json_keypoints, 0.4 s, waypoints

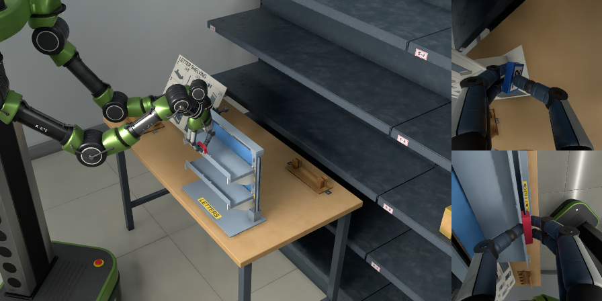R 699 36 312, 4 4 -100, -71 -70 -6, 6, tips 0 -11 144, 12 11 146, -12 12 146. L 671 443 149, 16 63 -76, 34 -76 -56, 3, tips 0 -12 134, 12 -32 149, -12 -32 149. Base. Camera 1106 -1548 1421, -16 81 -57, 98 20 0
{"right": {"points": [694.2, 31.6, 431.8, 708.5, 45.3, 312.8, 690.3, 27.5, 311.3], "thumb": [0.0, -11.2, 144.0], "index": [11.5, 11.3, 146.1], "middle": [-11.5, 11.7, 145.9]}, "left": {"points": [651.5, 367.0, 240.7, 674.5, 434.0, 143.1, 666.6, 451.4, 155.9], "thumb": [0.0, -12.1, 133.8], "index": [11.5, -32.3, 148.6], "middle": [-11.5, -32.1, 148.9]}, "base": [0.0, 0.0, 0.000]}

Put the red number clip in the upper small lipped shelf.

{"right": {"points": [699.5, 39.1, 428.9, 712.8, 50.9, 309.8, 698.6, 36.9, 308.5], "thumb": [0.0, 11.9, 132.0], "index": [11.5, -11.6, 134.2], "middle": [-11.5, -10.1, 135.1]}, "left": {"points": [651.4, 366.7, 240.9, 673.8, 434.8, 144.1, 667.0, 449.9, 155.3], "thumb": [0.0, -21.7, 126.6], "index": [11.5, -18.6, 146.7], "middle": [-11.5, -18.2, 146.3]}, "base": [-0.1, 0.0, 0.000]}
